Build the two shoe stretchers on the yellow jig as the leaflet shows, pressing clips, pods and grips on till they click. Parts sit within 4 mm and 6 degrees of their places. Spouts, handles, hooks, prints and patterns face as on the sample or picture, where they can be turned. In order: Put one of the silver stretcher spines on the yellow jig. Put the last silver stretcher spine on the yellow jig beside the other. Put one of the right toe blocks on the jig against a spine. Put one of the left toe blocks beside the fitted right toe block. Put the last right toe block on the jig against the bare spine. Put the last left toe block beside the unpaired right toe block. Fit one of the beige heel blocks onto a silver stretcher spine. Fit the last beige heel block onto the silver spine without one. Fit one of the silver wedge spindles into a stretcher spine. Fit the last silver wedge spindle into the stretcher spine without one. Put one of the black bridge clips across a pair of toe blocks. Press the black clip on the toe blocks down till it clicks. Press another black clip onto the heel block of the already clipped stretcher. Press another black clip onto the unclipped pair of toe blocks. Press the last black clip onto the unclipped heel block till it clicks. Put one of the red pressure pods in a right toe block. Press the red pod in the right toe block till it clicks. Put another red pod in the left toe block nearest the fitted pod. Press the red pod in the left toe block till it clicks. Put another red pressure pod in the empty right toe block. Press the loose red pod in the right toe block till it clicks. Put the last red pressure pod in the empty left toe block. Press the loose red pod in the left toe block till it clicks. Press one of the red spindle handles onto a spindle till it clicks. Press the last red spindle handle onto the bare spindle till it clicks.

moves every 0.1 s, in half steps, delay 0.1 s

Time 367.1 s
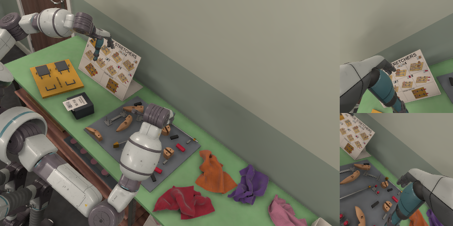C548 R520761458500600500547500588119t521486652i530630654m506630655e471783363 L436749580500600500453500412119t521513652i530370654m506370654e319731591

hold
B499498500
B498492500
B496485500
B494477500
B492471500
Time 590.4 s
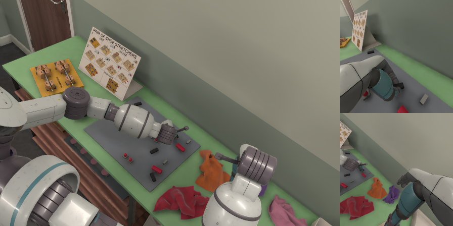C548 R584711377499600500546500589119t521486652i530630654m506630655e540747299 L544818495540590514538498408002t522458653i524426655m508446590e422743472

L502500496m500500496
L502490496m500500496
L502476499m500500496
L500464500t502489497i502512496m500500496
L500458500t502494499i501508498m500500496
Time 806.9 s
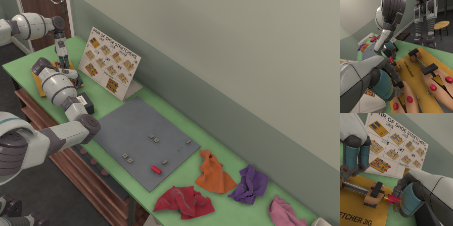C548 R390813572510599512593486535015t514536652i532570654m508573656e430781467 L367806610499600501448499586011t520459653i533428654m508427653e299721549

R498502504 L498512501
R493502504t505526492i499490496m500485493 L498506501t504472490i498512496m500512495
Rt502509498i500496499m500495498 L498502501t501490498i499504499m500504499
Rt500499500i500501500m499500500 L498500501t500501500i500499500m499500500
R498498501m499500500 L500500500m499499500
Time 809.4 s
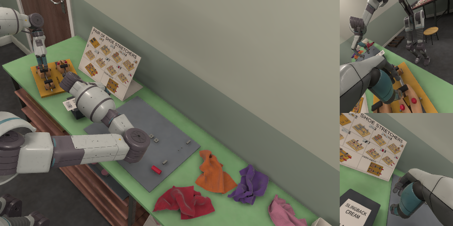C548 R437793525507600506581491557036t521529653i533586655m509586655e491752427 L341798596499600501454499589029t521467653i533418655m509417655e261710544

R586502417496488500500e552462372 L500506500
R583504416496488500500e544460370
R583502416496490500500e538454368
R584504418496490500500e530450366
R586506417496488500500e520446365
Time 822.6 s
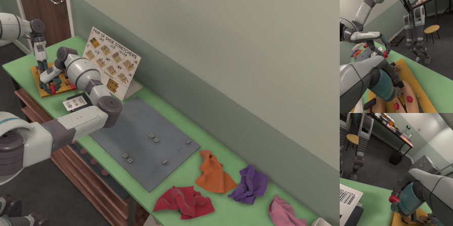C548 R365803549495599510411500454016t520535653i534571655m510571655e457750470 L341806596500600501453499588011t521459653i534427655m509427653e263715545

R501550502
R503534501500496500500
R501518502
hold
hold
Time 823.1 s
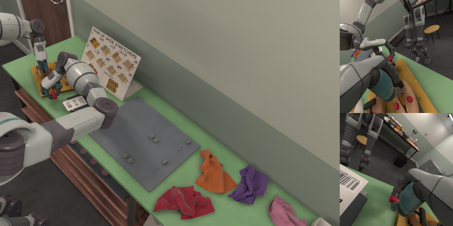C548 R365812550494599510415500447016t520535653i534571655m510571655e452755472 L341806596500600501453499588011t521459653i534427655m509427653e263715545

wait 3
R493502504499506498500
R487502505499512498500
R488502507t504533489i497485494
hold
hold
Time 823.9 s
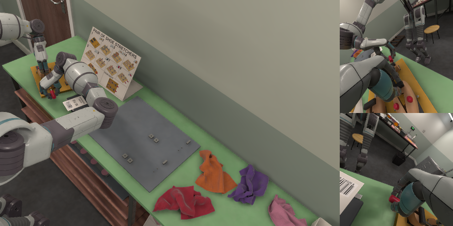C548 R363812550496599510412501452016t521535653i534571655m510571655e452755472 L341806596500600501453499588011t521459653i534427655m509427653e263715545

hold
R499502503
hold
hold
R499502503
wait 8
Rt505533488
hold
hold
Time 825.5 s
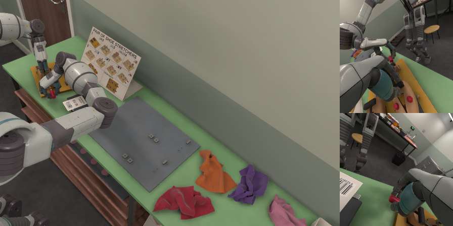C548 R363812551495599511412501452016t521534653i534571655m510571655e452755472 L341806596500600501453499588011t521459653i534427655m509427653e263715545

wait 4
R499502503
R500502504
R499502505
R499502505
R498502508
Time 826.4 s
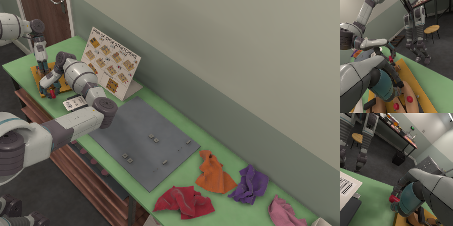C548 R363812551495599511412501452016t521535653i534571655m510571655e451755473 L341806596500600501453499588011t521459653i534427655m509427653e263715545

R498502508
R496502509
R496502509
hold
hold
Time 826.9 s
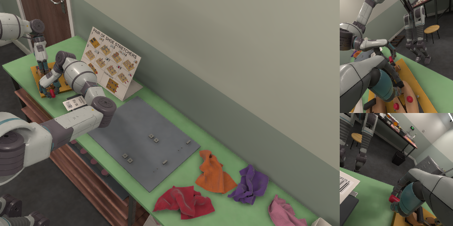C548 R362812552495599510412501452016t521535653i534571655m510571655e450755474 L341806596500600501453499588011t521459653i534427655m509427653e263715545

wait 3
R499502503
hold
hold
R499502505t506536487i496483493m498483491 Lt504466486i497518493m499514493
R494502510t506538485i496482492m497482490 Lt505465486m499515493
R494500513
R495500515
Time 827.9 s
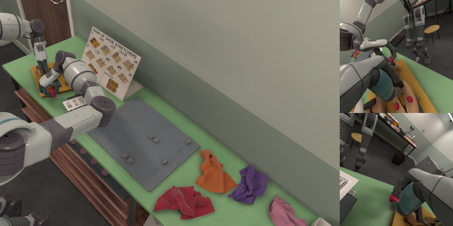C548 R362812553495599510412501452016t522535653i533571655m510571655e449755474 L341806596500600501453499588011t521459653i534427655m509427653e263715545

R492502518 L501518497
R490502522 L501518495
R488502523 L501520495
R488500523500502500500 L503520494
R489502528t503536486i496480492m501481491e480488517 L506522490
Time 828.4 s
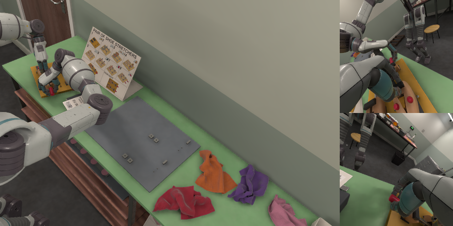C548 R360812557495599510413501451016t523535653i534572655m507571655e445754477 L341806596500600502453499588011t521460653i534429654m510428653e263715545

R488502530
R486502531 L507522489
R486502527
Lt506460484m499509495
R490502522 L508522486t506459484
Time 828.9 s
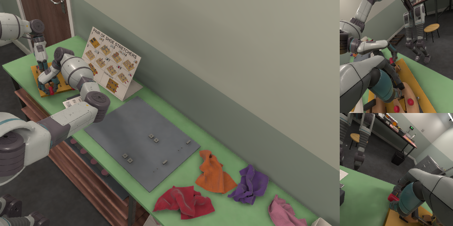C548 R359812559496600509413501452016t526536653i534572655m512571655e442753479 L341806596500600503453497588011t520464654i533433653m509433652e262714544

hold
hold
hold
hold
R497502511 L506520487
R501502502 L504520491
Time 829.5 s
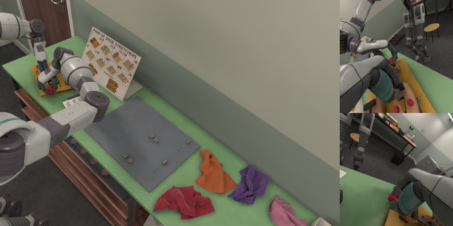C548 R358812559496600509413501452016t526536653i534573655m512571655e442753479 L341806596500600503452497588012t519466654i533435652m509434651e262714544

R505502497 L503518494
R507502491 L500516496
R508502490
R509502488
R508502490
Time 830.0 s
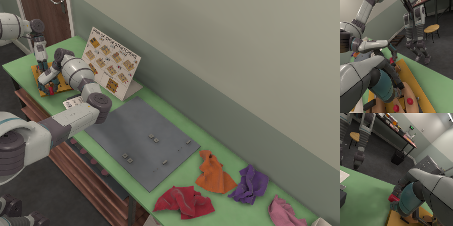C548 R359812557495599510412501452016t524535653i533572655m512571655e445754477 L341806596500600501453499588011t520463653i533432653m509431652e263715545

R505502492 Li497515494m498512494
R502502496
hold
Rt504537486
hold
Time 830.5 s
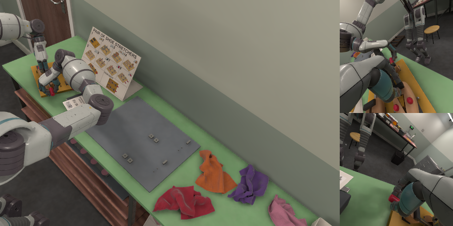C548 R360812556495599510412501452016t523535653i533572655m512571655e447754476 L341806596500600500453500588011t520462653i533431654m508430652e263715545

Lt505463485
hold
hold
hold
hold
hold
Rt505537486
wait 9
Rt506537486m496481490 Lt505464486i497517493m500513493
hold
hold
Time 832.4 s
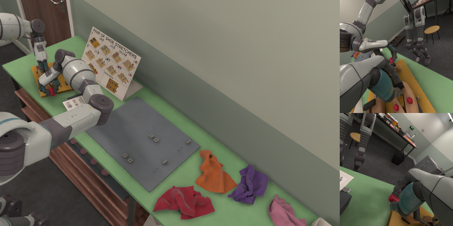C548 R360812556495599510412501452016t523535653i533572655m512571655e447754476 L341806596500600500453500588011t520461653i533430654m508430653e263715545

hold
hold
hold
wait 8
Rt507537486m495480490
hold
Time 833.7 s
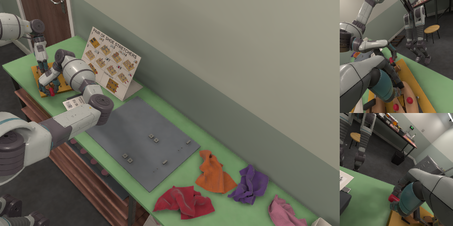C548 R360812556495599510412501452016t524535653i533572655m512571655e447754476 L341806596500600501453499588011t520461653i532430654m510429652e263715545

hold
R501502502
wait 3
R500502507 L497510502
R499502510t506529491i498485495m498485493 L497506502t503473491i499514494m498511495
R499502510t502510498i499495499m499495498 L498502501t501491498i500505499m499504499
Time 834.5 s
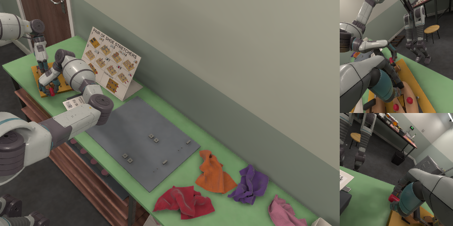C548 R360812556495599510412501452016t524535653i533572655m510571655e446754476 L341806596500600501453499588011t520461653i532430654m510429652e263715545

Rt500499500i500501500m500500499 L497498499t500501500i499500500m501500500
R501498502m500501500 L497498499i499499500m501499500
R500494500 Li499499500
R500482500t501500500i500501500m500501500 L500498500t500500499i500499500m500499500
R500470500t501498500i500503500m500502500 Lt500502500i500497500m500497500
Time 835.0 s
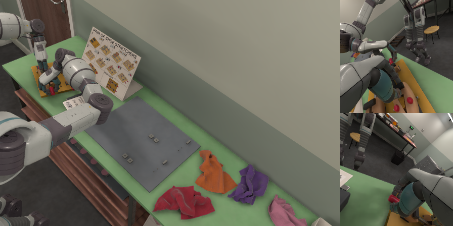C548 R360811557495599510412501452021t523532653i533574655m510573656e446754477 L341806596500600500453500588016t519464653i532428655m510428653e263715545

R500454500t500495499i500509499m500508499e509474507 L499494498t501505499i500491499m500491500
R499446498t499500500i500505499m500506499 L499490498t501505500i501491500m500491501
R495436496t498499500i500506499m499507499 L500480500t502502500m499493501
R492432491t498497500i501506500m499506500 L500470500i501497501
R485428483t499493500i501509500m499509500 L500458500
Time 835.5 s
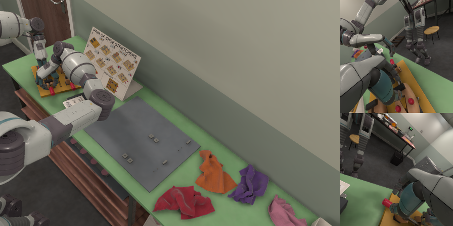C548 R360800557496599510412501452029t523530653i533580654m510580654e448748478 L341803596500600500453500588029t520468653i533419654m510419654e262714544

R480430477t499490500i501510500m500510500e510468506 L499450498t500501501i501497500m500498501
R471434471t500489500i500511500m500511500e509470507 L497440495t500504501i501494500m500494501
R469444467t500489500i500511500m500511500e508476505 L493432492t500508500i500491499m500491500
R473460470t500488500i500511500m500511500 L485428483t500510500i500490500m500489500
R481476479t500492500i500508500m500508500 L478428478t500511500i500489500m500489500e461464486
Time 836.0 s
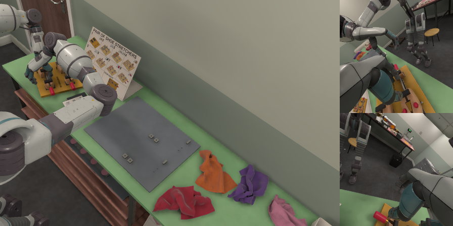C548 R354782550496599510412501452060t521516653i534597654m509597654e450741479 L340788595500600501453500588041t521473653i534411654m509411654e258708543

R491488489t500496500 L471436471t500511500i500489500m500489500e454466481
Rt500501500 L469444467t500510500i500491500m500491500
R500502500 L473462470i500494500
Rt500502500 L481476479
L489490490
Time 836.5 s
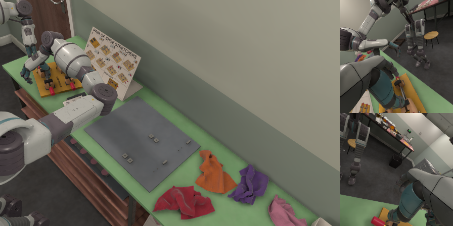C548 R352779548496599510412501452071t521512653i534603654m509603654e451740479 L333774587500600501453499588069t521487654i534397655m509397654e247700539

hold
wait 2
L500500500
hold
hold
R501498497
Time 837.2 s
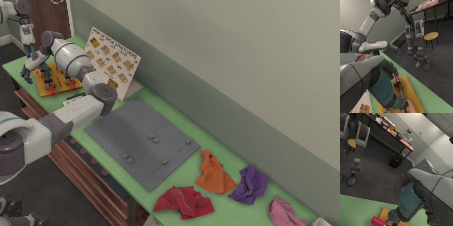C548 R352779548496599510412501452070t521512653i534603654m509603654e451740479 L332773587500600500453500588070t521488654i534397655m509397654e245700538

hold
hold
hold
hold
hold
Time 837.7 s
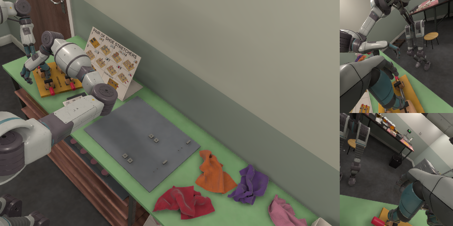C548 R352779548496599510412501452070t521512653i534603654m509603654e451740479 L332773587500600500453500588070t521488654i534397655m509397654e245700538

hold
hold
hold
hold
hold
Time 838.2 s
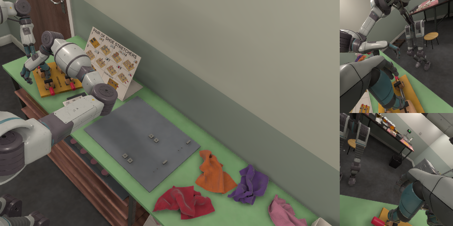C548 R352779548496599510412501452070t521512653i534603654m509603654e451740479 L332773587500600500453500588070t521488654i534397655m509397654e245700538

done
